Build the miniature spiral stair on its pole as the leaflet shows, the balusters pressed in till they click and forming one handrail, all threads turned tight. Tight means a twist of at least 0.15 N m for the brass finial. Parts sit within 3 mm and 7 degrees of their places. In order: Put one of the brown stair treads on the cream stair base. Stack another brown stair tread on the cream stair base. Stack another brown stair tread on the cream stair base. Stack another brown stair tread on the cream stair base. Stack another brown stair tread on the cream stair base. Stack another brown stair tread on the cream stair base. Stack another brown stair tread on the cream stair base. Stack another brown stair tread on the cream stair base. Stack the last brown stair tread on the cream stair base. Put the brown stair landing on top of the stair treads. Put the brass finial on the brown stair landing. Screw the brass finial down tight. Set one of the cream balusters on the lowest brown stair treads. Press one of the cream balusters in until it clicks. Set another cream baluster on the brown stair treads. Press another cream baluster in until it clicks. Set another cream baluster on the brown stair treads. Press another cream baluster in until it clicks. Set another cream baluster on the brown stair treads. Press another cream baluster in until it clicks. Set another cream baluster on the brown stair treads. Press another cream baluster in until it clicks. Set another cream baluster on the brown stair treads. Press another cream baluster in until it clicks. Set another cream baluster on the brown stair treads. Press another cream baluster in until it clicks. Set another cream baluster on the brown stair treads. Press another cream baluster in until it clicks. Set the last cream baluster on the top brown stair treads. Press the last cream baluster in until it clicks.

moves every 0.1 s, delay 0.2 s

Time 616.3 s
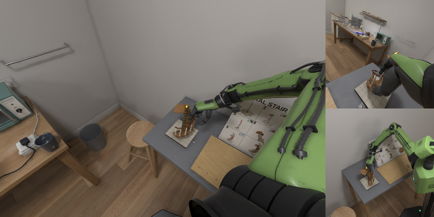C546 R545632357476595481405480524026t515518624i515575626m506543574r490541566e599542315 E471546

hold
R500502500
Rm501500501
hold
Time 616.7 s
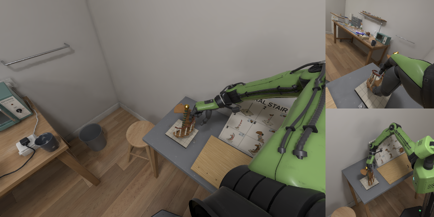C546 R545632357476595481405481524026t515518624i516576626m506543574r490540566e599542315 E471546

hold
R501502499499499501500r499501500
R503502499
R503502499499500501500
R502502498
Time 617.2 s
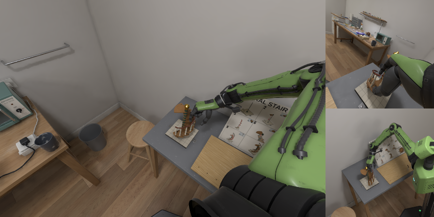C546 R545631357475595480405480523027t515518624i515576626m506544575r490541566e599543315 E471546

R501503498r500500501
hold
hold
R501504498m499500500r500499501
R502505498
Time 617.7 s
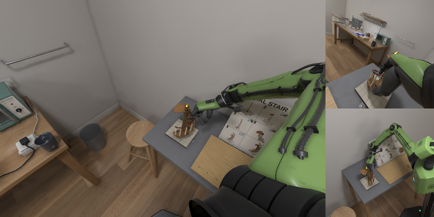C546 R546631357474595481405479523027t515518624i515576626m506544575r490541566e599543315 E471546

hold
R501506498499500499500
hold
Rm501500501
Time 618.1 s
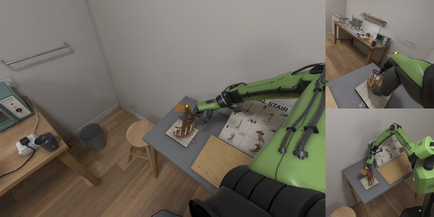C546 R546631357474595481405479523027t515518624i516576626m505544574r490540567e599543315 E471546

Ri499499500r501500500
Rm501499501
R501503498
R501493499496498502500
R501481500494496504500r499500500
R501472501493495504500
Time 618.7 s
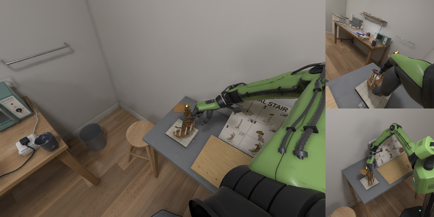C546 R546630357474594479405478522026t515518624i515576626m506543574r491540566e599543314 E471546

R500472500494496504500m500501500
R500482499
R500493499498499501500
hold
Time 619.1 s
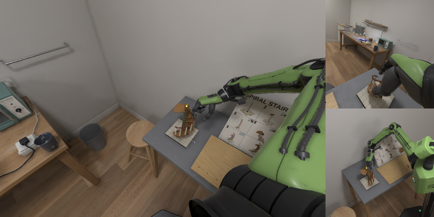C546 R546621357470591471405475519026t515518624i515575626m506543574r490540566e598540315 E471546

hold
hold
B500500494
B500500484
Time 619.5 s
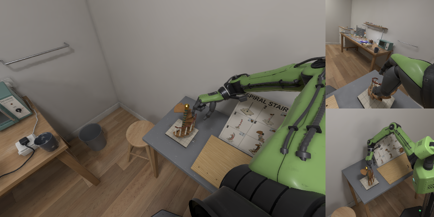C546 R546620357470591470405475519027t515518624i515575626m506544574r490540566e598540315 E471546

B500500471
B500500459
R502500500 B500500448
B500500440
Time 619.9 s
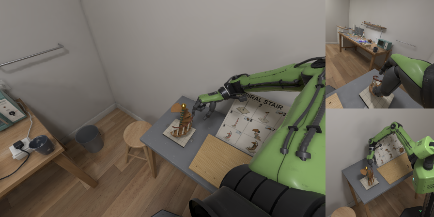C546 R546620357470591470405475519027t515518624i515575626m506544574r490540566e600540313 E471546

B500500433
B500500427
B500500422
R501500499 B500500420
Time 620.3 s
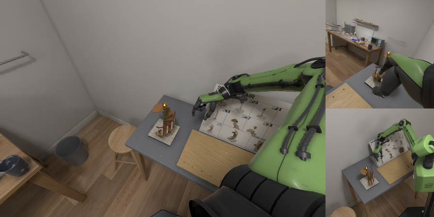C546 R546620357470591470405475519027t515518624i515575626m506544574r490540566e601540312 E471546

B500500420
B500500422
R499500500 B500500426
B500500431
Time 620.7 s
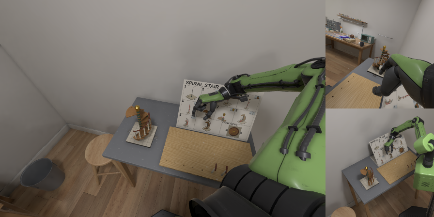C546 R547620357470590470405475519027t515518624i515575626m506544574r490540566e600540312 E471546

B500500438
B500500446
B500500457
R498500500 B500500468
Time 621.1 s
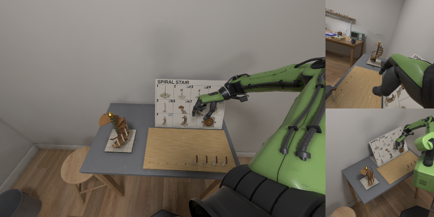C546 R547620357470590470405475519027t515518624i515575626m506544574r490540566e599540313 E471546

B500500480
R498500500
R498499500
hold
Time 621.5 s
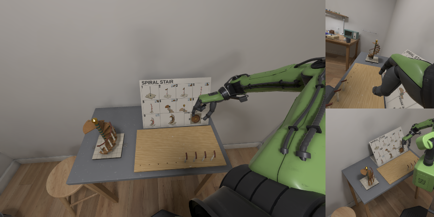C546 R546620357470591470405475519027t515518624i515575626m506544574r490540566e598540315 E471546

hold
hold
hold
R494506492500498499500t500508500i501490500
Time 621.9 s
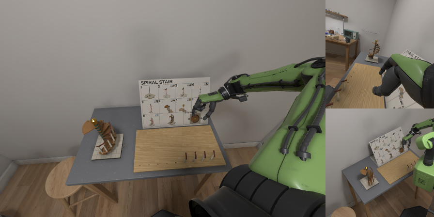C546 R546620357470591470405475519027t515518624i515575626m506544574r490540566e598540315 E471546

R487514484499496498500t500512500i501487500
R479522472498494497500t500512500i501488500
R476526463498493496500t500504500
R475527457498492496500t500503500
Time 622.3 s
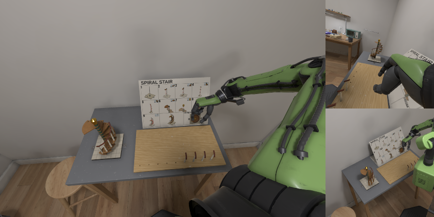C546 R541625350474591467404478514011t515528624i516564626m507544574r490540566e596540316 E471546

R477524455498492497500i500496499
R481520456498492497500t500506499i500493498m500500497r500501498
R485516458498493498500t500501500i500499500m499500500r500501500
R489511467498495498500t500501500i500503500
